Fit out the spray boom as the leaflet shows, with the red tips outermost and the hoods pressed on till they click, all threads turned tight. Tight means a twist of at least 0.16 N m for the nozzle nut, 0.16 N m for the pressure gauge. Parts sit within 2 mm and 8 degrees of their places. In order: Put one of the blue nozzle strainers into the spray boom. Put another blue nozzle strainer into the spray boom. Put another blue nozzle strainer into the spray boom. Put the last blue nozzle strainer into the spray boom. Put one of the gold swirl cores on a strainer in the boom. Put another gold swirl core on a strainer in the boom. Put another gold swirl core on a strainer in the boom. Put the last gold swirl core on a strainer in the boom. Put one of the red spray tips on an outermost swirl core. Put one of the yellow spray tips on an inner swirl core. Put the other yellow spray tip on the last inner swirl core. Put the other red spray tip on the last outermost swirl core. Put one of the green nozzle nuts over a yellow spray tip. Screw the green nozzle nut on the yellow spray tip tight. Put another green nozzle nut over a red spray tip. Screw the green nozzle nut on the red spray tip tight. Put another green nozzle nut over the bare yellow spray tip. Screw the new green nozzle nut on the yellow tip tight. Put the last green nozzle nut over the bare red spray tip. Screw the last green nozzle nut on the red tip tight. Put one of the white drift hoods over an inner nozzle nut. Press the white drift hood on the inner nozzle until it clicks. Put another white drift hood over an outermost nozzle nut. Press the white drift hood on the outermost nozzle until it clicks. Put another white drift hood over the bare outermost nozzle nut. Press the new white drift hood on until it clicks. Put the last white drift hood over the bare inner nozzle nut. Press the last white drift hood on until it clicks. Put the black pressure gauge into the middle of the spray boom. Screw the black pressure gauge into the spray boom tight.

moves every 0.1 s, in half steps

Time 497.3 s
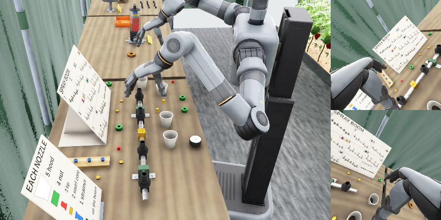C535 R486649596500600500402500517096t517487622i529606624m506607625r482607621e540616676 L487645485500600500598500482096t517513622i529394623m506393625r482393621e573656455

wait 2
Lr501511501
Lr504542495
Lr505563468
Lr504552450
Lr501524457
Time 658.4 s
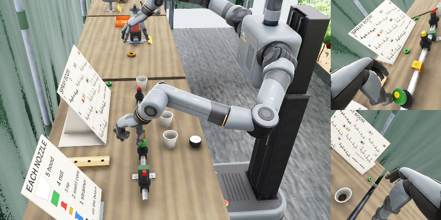C535 R464657632500600500402500480096t517487622i529606623m506607625r482607621e559621690 L472690474500600500590501457047t511486623i526423624m506423625r487459566e581654456

R501500502 L510500537500496500500t507493500
L525502531t509496501
R503498501 L537500521502494499500t512501501
L540498499t508506501
R503498495 L533502480500496500500t504508501
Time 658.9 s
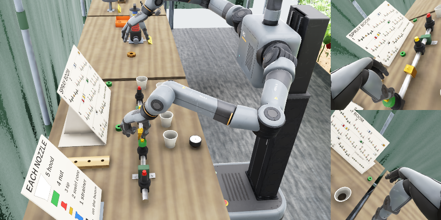C535 R465657633500600500402500480096t517487622i529606623m506607625r482607621e559622690 L478689479499600501591501459039t523478623i526423624m506423625r487459566e586654454

L518504466500496500500t500507501
R496500495 L507504464502496499500t496506501
R497500499 L504500467t495506501
L504502473t493501500i500502500m500503500
L512508492t495497499i500501500m500501499
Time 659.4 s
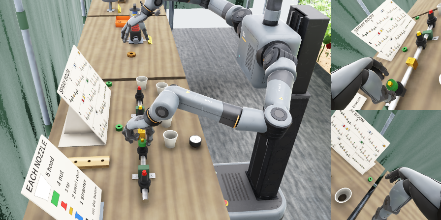C535 R464657632500600500402500480096t517487622i529606623m506607625r482607621e559622690 L481690471500600501592501461045t519485624i526424624m506424625r487459566e590652452

R501500502 L520512508t497491499i500503500m500503499r500500499
R504500505 L515508512t499497499i500501500m500502500r500500501
Lt500499500m500500501r500500501
R500500500 L501500502t500494499i500503500m500503500r500500499
Lt500499500i500500501m500501500r500501500
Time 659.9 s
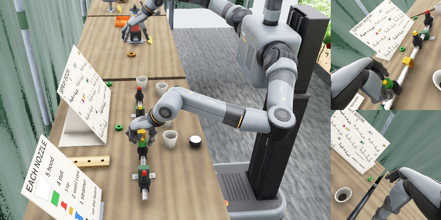C535 R465657633500600500402500480096t517487622i529606623m506607625r482607621e559621690 L483691473500600501592501461035t517478623i526427624m506427624r487459566e593652452

Lt500494499i500503500m500504499r500500499
Lt500502501i500501500m500500501r500500501
Lt500500501i500503500m500502501
Lt500498501i500505500m500504501
Lt500496500m500506500
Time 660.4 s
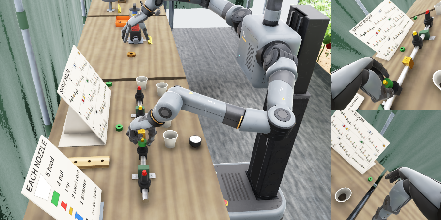C535 R465657633500600500402500480096t517487622i529606623m506607625r482607621e559621690 L483691473500600501592501461029t517476624i526431625m506431625r487460567e593652452

Lt500495500i500505500m500506500
Lt500495500i500505500m500506500
Lt500501500i500505500m500501499
Lt500494498i500503499m500504498r500500499
R499500498 Lt501482495i499507498m500509496r500500497
Lt503472491i499512496m500513495
L502500499t502478493i499509497m500511496r500500497
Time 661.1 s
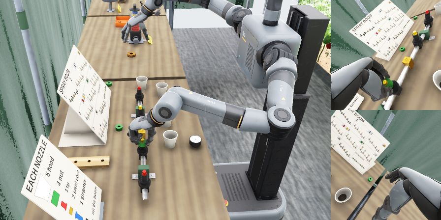C535 R464657632500600500402500480096t517487622i529606623m506607625r482607621e559622690 L483691473500600501592501461022t517473623i525435625m506435625r487460565e593652452

Li499511497m500512496r500500497
Lr500500497
Lr500500497
R501500502 L500500500
Lt503478493m500512495r500500497
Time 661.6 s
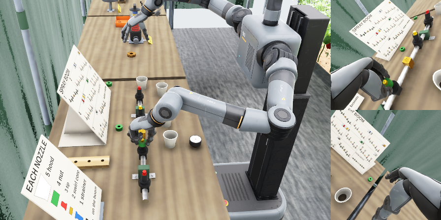C535 R464657632500600500402500480096t517487622i529606623m506607625r482607621e559622690 L483691473499600501592501461021t517472623i525435625m506435625r487460560e593652452

L500500500500502500500t503477493m500513495
L500500500500516500500t503476492i499512496r500499498
L500500500500532500500
L502500499500538500500t502475492i499513496r500499499
L502500499499538498500
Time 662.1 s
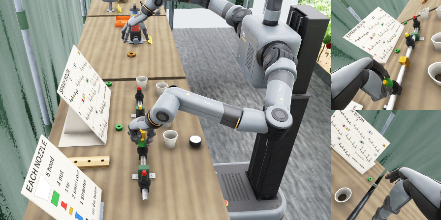C535 R464657633500600500402500480096t517487622i529606623m506607625r482607621e559622690 L483691473499600501583501444021t517472623i525435625m506435625r487459558e590653453

L502500499499540498500
L502500499500540500500t503473491i499514496m500514494r500499499
L502500499500538500500
L502500499500538500500t503473490
L502500499498538501500i499514495m500515494
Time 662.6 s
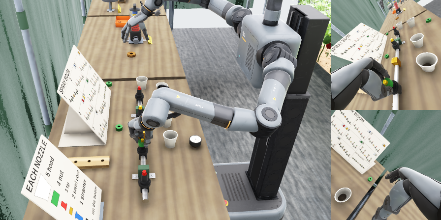C535 R464657633500600500402500480096t517487622i529606623m506607625r482607621e559622690 L483691473499600501557502418021t517472623i525435625m506435625r486457556e582654456

L502500499497538499500t503471489i499515495m500516493
L502500499499538498500
L502498499500536500500
R501498497 L503498497500522500500i499515495
L504498499500508500500
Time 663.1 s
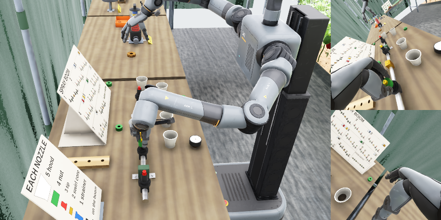C535 R464657632500600500402500480096t517487622i529606623m506607625r482607621e559622690 L483691473499600501529501404021t517472623i525435625m506435625r486457556e574653460

hold
hold
L503500497499516498500
L503498497497532499500
L503498497498538501500
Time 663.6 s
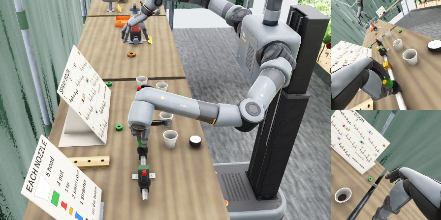C535 R464657632500600500402500480096t517487622i529606623m506607625r482607621e559622690 L483691473500600501516501401021t517472623i525435625m506435625r486457556e570652462

L503498497500536500500
L503498497500522500500
hold
hold
L506498498497518499500
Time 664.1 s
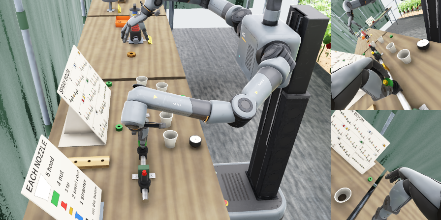C535 R464657632500600500402500480096t517487622i529606623m506607625r482607621e559622690 L483691473499600501499501400021t518472623i525434625m506435625r486457556e565650465

L505498496497534499500
L505498496499538498500
L505498496500536500500t499471489
L505498496498524501500
hold
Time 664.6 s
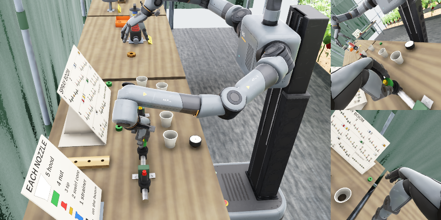C535 R464657632500600500402500480096t517487622i529606623m506607625r482607621e559622690 L483692473499600501470501404021t519472623i525434625m506435625r486457556e557647471

hold
hold
R503498501 L504498499499518498500e485478511
L505498496500534500500
L503498497498538501500e473470526
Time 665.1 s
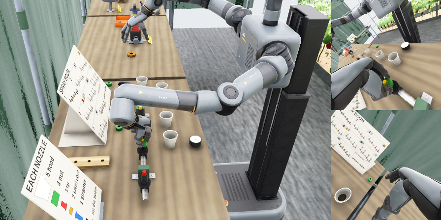C535 R464657632500600500402500480096t517487622i529606623m506607625r482607621e559622690 L483692473499600502458501409021t518472623i525435625m506435625r486457556e553644474

L503498497497536499500e474462528
Re503498501 L504496494497524499500
hold
Lt497471489m500514494
L506498494
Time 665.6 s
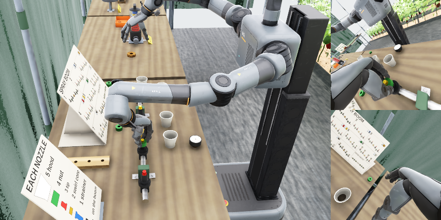C535 R464657633500600500402500480096t517487622i529606623m506607625r482607621e559621690 L483692473500600501443501418021t519472623i525435625m506436625r486457556e549638478

hold
hold
Lt498478492i499512496m500511495
R503498497 Lt499492498i500504499m500504499
Lt500501500i500499500m500499500
Lt500501500i500499500m500499500
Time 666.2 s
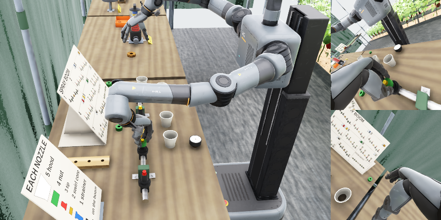C535 R464657632500600500402500480096t517487622i529606623m506607625r482607621e559621690 L483692473500600501443501418023t519473624i525434625m506435625r486457556e549638478

Lt500501500i500498500m500498500
Lt500502500i500498500m500499500
R501500502 L499500498t500505500i501495500m500495499r500501502
Lt499507500i501494500m500493499r500501505
Lm500493498r500501505
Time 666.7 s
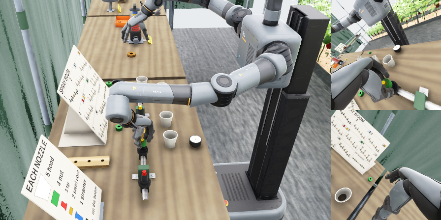C535 R464657632500600500402500480096t517487622i529606623m506607625r482607621e559621690 L483692472500600501443500418034t518478624i526429625m506428625r487458559e550638478

Lt499503500m500497500r500501506
L500498500501494502500t499501500r500501505
L500500500501466502500t499500500m500502500r500501504
L500502500500438500500
L501500497502424499500m500501500r500500501
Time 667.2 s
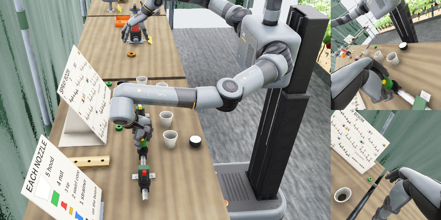C535 R464657633500600500402500480096t517487622i529606623m506607625r482607621e559621690 L483692472500600500464500407039t517481624i526426625m506426624r487460566e555640471

L502498499503420501500r500500501
L502498499501420502500
L501500502501420502500e584496444
L501500502503420501500
L501500502503426501500
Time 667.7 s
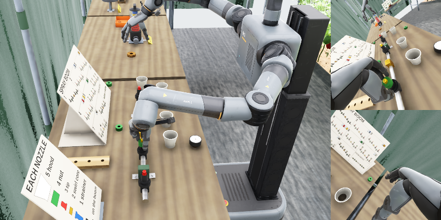C535 R464657633500600500402500480096t517487622i529606623m506607625r482607621e559621690 L483691472500600500538500407039t517481624i526426625m506426625r487460567e577641455

L499500504503454501500
L501502508
hold
L501502502500500500500
hold
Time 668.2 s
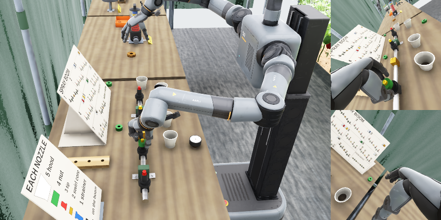C535 R464657633500600500402500480096t517487622i529606623m506607625r482607621e559621690 L483692473500600501556501417039t517481624i526426625m506426625r487460567e583640452

R502498499 Lt500495500i500505500m500505500
L500500500
Lt500495500i499505500m500505500
Lt500496500i499505500m500505500
Lt500496500i499505500m500505500
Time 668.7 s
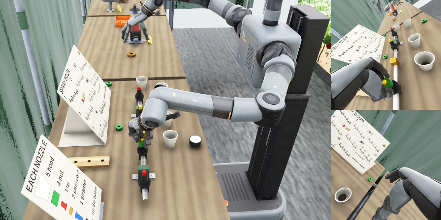C535 R464657633500600500402500480096t517487622i529606623m506607625r482607621e559621690 L483692473500600501556501417027t517475624i525432625m506432625r487460567e583640452

Lt500496500i499506500m500505500
Lt500496499i500503499m500503499
Lt501484495i499508497m500507496r500500498
R499500498 L501500497t503473490i499513495m500512494r500500497
Lt503470489i499515495m500514494
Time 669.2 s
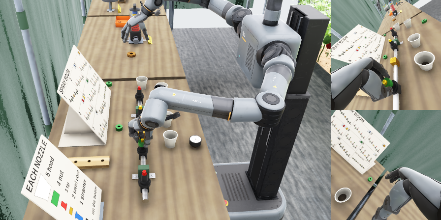C535 R464657632500600500402500480096t517487622i529606623m506607625r482607621e559621690 L483692473500600501556501417021t517472623i525435624m506434624r487460564e583640453

Li499516495m500515494r500500497
Lr500500497
Lr500500497
Lr500500497
hold
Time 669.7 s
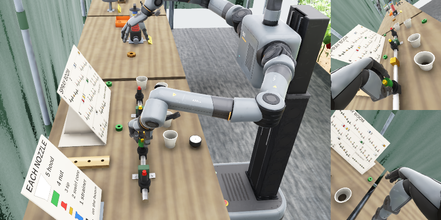C535 R464657632500600500402500480096t517487622i529606623m506607625r482607621e559621690 L483692473500600501556501417021t517472623i525435625m506435624r487460560e583640452

R503500501 L500498500500508500500r500499497
L500498500500524500500
L502498499500536500500
L502498499500540500500r500499499
L503498501500540500500
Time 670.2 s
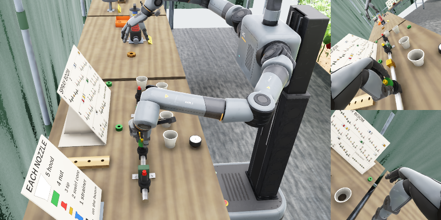C535 R464657633500600500402500480096t517487622i529606623m506607625r482607621e559621690 L483692473499600501532501405021t521472623i525434625m506436624r487458557e577642455

R502498499 L504498499500540500500e463498521
L506498498498540501500t497471489m500513495r500499499
L504498499497540499500
L501498497499532498500
Lt496473490m500515494
